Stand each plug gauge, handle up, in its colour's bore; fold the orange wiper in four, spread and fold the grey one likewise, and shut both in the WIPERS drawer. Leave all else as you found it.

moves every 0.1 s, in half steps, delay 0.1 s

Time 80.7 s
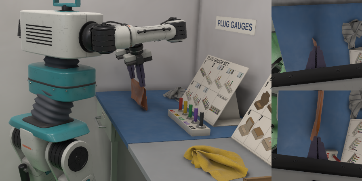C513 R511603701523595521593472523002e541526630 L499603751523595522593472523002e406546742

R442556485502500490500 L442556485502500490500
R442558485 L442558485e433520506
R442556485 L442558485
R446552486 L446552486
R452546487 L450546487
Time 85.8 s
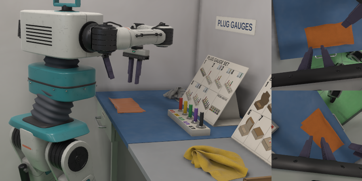C513 R502599716495600501426496567030e530532644 L475599736529595507525500403030e382538746

R490500547497578493500 L535498442
R488500544497570495500 L533500444
R489500532499554496500 L526500455
R493500521498536498500 L517500469
R497500512500516498500 L509498486
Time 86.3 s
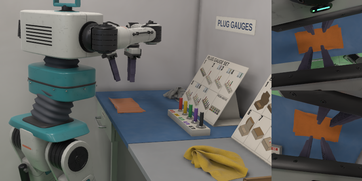C513 R499599726499600500474500597030e518531653 L483599723529595507525500403030e394539745

R499500504500504498500 L503500497
hold
hold
R500518500500500500520 L500518500500502500520
R502540500 L500540500
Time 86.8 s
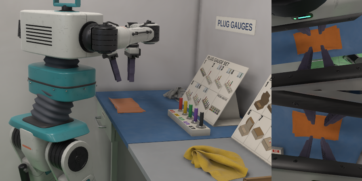C513 R499601726500600500476500597030e518532654 L484600722529595507524500403030e394540745

R504566501 L500564502e498522498
R506582501500502500500 L502580502
R504588501 L500588500500502500500
R504586501 L500586500
R502572500 L500572500
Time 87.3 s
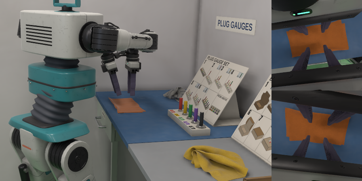C513 R500622727500600499477501597050e516543654 L484621723528596507523500403050e394549744

R502554500502502500500 L500556500
R502540500 L500540500
R500530500 L500528500
R498516500 L500516500
hold
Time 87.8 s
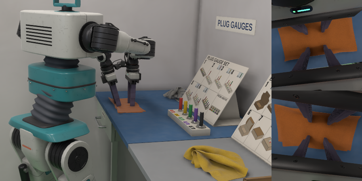C513 R501631727500600500478500597050e514548654 L484631723529595507523500403050e394554743

L498506500
hold
R498506500500500500490 L498506500500502500490
R500506500500500500490 L498506500500502500490
R500506500500500502490 L498506500500500502490
hold
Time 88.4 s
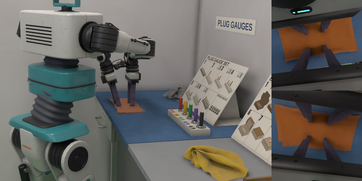C513 R501631727500600500478500597050e514548654 L484631723530595507522500403050e394554743

R498506500500500500490 L500506502500500502490
R498506500500500500490 L500506502500500500490
R500506500498500500490 L498506502500500500490
R500506500498500500490 L498506500500500502490
R500506500500500500490 L498506500500500502490
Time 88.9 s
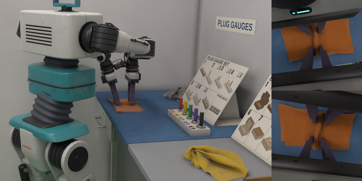C513 R500631727500600500478500597020e513548655 L484631723530595507522500403020e394554743

R500506498500500500490 L498506500500500500490
R500506498500500500490 L498506502500500500494
R500506498500500502495 L498506502500500502494
R502506498498500502495
hold
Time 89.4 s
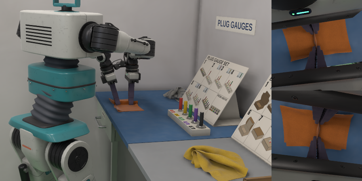C513 R500631727500600501478499597003e514548654 L484631723529595507522500403004e394554743

hold
R502508498500500500500
R502508498500500500490
hold
hold
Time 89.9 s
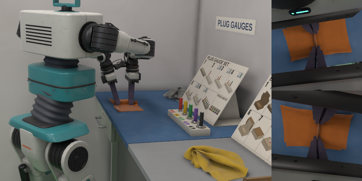C513 R500631727500600500478500597003e514548654 L484631723529595507522500403004e394554743

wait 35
R502504498 L498504502
R502488498 L498488502
R502472498 L498470502e499478506
R502460500 L500460500
R500462500 L498464500
R500478500 L498478500
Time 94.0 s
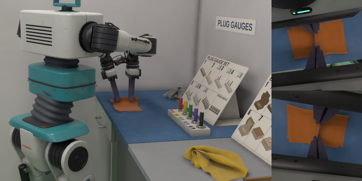C513 R500624727500600500478500597003e516544654 L484623723529595507522500403004e394550744

L500492500
R502500500
hold
hold
R495482515504498501500 L493482513504498501500
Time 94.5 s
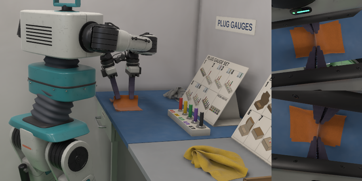C513 R500623727500600500478500597003e516544654 L484622723529596507522500403004e394550744

R487462530508498502500 L485462529508498502500
R480442545512500501500 L480442545510500502500
R476430554514500503500 L474430552513500505500
R475424558514498503500 L473424557516498503500
R475426556516498503500 L473428556514498503500
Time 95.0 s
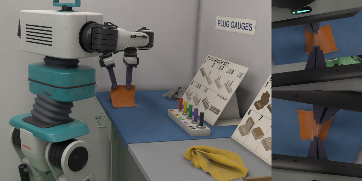C513 R495607739497599510477490597003e510537658 L478606735527595517523511403004e388541746

R479442547514498503500 L478442544511498505500e487462503
R487460532510500502500 L487458530507498504500
R494480517 L494480517
L497494505502500500500
hold
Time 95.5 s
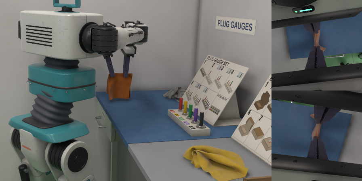C513 R491598746495598517476483596003e505533660 L475597742525594523524517404004e386535746

hold
hold
R502500500
hold
hold
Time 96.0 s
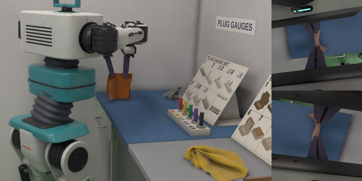C513 R492598746495598517476483596003e506533660 L475597742525594523524517404004e386535746

hold
hold
hold
hold
hold
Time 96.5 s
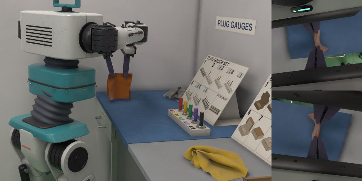C513 R492598746495598517476483596003e506533660 L475597742525594523524517404004e386535746

hold
hold
hold
hold
hold
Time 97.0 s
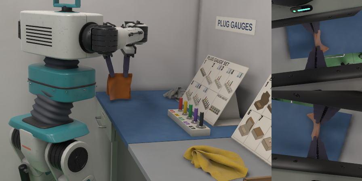C513 R492598746495598517476483596003e506533660 L475597742525594523524517404004e386535746

hold
hold
hold
hold
hold
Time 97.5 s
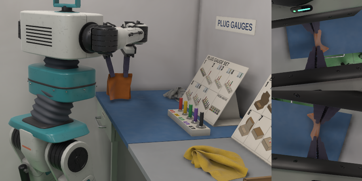C513 R492598746495598517476483596003e506533660 L475597742525594523524517404004e386535746

hold
hold
hold
hold
hold
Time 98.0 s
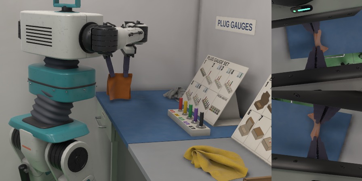C513 R492598746495598517476483596003e506533660 L475597742525594523524517404004e386535746

hold
hold
hold
hold
hold
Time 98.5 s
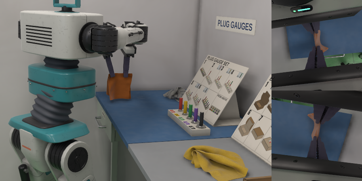C513 R492598746495598517476483596003e506533660 L475597742525594523524517404004e386535746

hold
R504510491508500500500 L503510488507500504500
R509520477516500502500 L505520477515500505500
R515530458521500507500 L512528457521500505500
R517534444521500507500 L512532445521500505500
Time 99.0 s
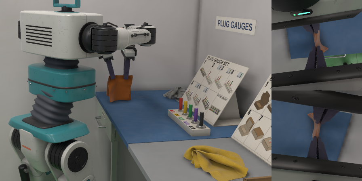C513 R493602741494596527477473593003e521535652 L476601737523592532523527407004e392537746

R515532432515500505500 L515532434515500505500
R517528426 L517528426
R518532426 L517532426
R518542428 L516542428
R519550433 L517550432500500500500
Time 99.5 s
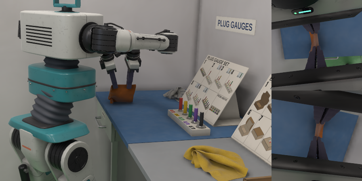C513 R498611722492594533477466591003e538540634 L481610718521590539523534409004e411543741

R519556434500500500500 L516554436
R515554440 L513554441e548532470
R512548445 L512548447e541528470
R512538456 L510538455e534522475
R510528465 L508528465e525522479
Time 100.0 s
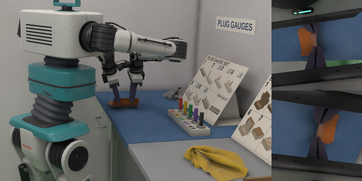C513 R501624707492594533477465591003e545546621 L485623703521590539523534409004e423552733

R506514481 L504514480e513512489
R501506494
hold
hold
hold
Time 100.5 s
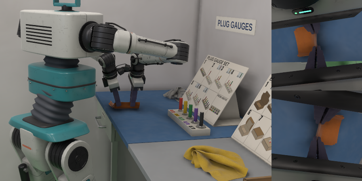C513 R502626704492594533477466591003e545547619 L485625700521590539523534409004e425553732

R502498500500500500527 L500500500500500500526
hold
hold
R500500500
hold
hold
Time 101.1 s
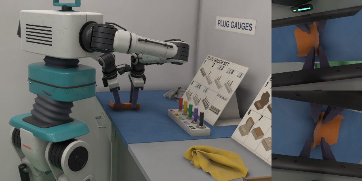C513 R502626704492594533477466591030e545547619 L485625700521590539523534409030e425553732

R499500496 L501500496
R505500479 L505500479
R511500459 L509498459
R518492447 L510490445
R524478448e520480447 L504478446
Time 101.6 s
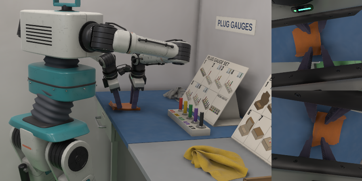C513 R504626698492594533477466591030e548546612 L487625694521590539523534409030e430555728

R532444468499502504500e518460455 L483446466500506502500e517474496
R535420489496504509500 L464424496496516507500e492430527
R523430507490512518500 L457438546492534517500e439422562
R507456516486518528500 L458466589488550524500e391440576
R497470522486520534500 L459484610490558528500
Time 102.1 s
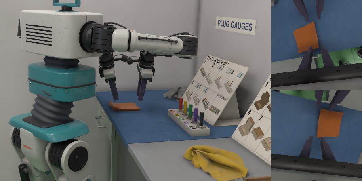C513 R511610694484594530487468594030e551538605 L480611694520593532503532405030e420541737

R493474523488520534500 L461488612493558529500e382472550
R493476523488520534500 L461488612498558528500
R493478523490520535500 L460490616500560529500
R492476525492520535500 L459490618504560530500
R494474525494520536500 L461488618508560528500
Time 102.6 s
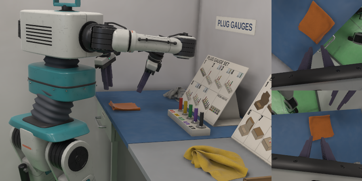C513 R509603700459588525514479597030e550541609 L469608726508598519445520419030e395534746

R494474525494522536500 L461488618512560527500
R494474525496522536500 L461488620514560528500
R494474527498520534500 L460488622517560526500
R496474528500520535500 L463486619520560523500e465482500
R496474526501520533500 L469486612520556519500e467480499
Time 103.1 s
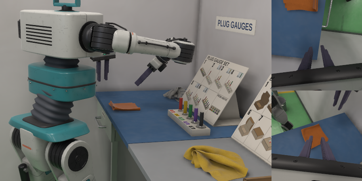C513 R508596707438571532538492592030e549547610 L458604759497596529407508464030e385529746

R497478522502518529500 L474488601519548515500
R498482516502512521500 L480492573516536510500
R499488512501508515500 L487494548511524507500
L495496523507512504500
hold
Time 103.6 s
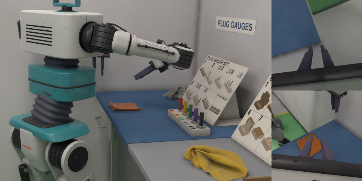C513 R507591712428557541550501587030e548551610 L452602779499590543400500498030e379528746

hold
hold
B500500498
B500500492
B500500483
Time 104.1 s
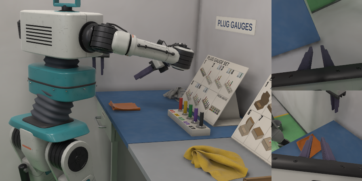C513 R507591712429557541550500586030e548551608 L453602779499590544400500499030e380528746

B500500474
R502500498 L502500498 B500500466
B500500459
L502500498 B500500452
B500500445
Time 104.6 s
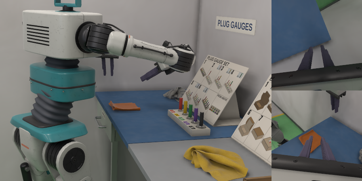C513 R518591700434557550561500580030e545551591 L473602774505590543401500511030e399528751

R500500498 B500500439
B500500434
B500500429
L502500500 B500500425
B500500422
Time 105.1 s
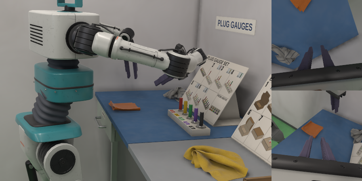C513 R535591674449557564578500562030e534551560 L510602757515590541406500535030e433528752

R500500500500502500500 L500500498 B500500420
B500500419
B500500419
B500500419
B500500420
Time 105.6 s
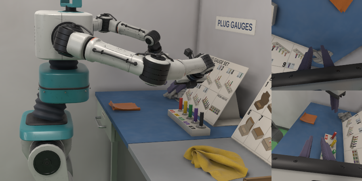C513 R547591637471557577594500534030e510551528 L547602723527590534422500562030e473528742

B500500422
B500500425
B500500429
B500500434
B500500440
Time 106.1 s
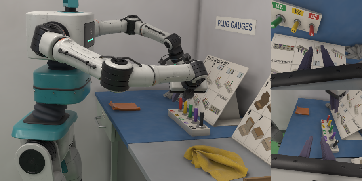C513 R546591601495557582600500506030e481551507 L572602683535590525442500582030e506528723

B500500446
R500500502500498500500 L500500502 B500500452
B500500459
B500500467
L500500502 B500500475
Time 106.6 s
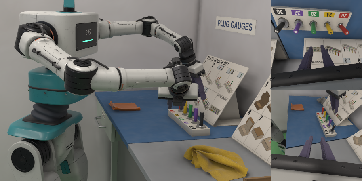C513 R541591578509556582599500489030e462551499 L581602655540590518459500591030e522528707

B500500483
R502500502 L499500504 B500500491
B499500494
B495500487
B490500473
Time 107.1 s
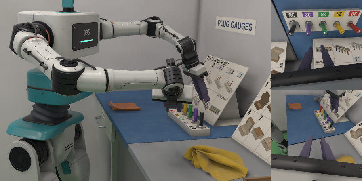C513 R538591572513557581599500484030e455551498 L582602647541590516463500593030e525528703

R497498497 L499498496 B485501459
B482501448
B479501439
R498500500 L500500498 B476501432
R498500498 L498498498 B474502428
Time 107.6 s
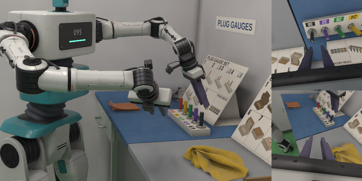C513 R519591555528557577594500466030e420551498 L576602621543590508481500598030e531528684

B474502426
B474502427
B475502431
B478501437
B481501446
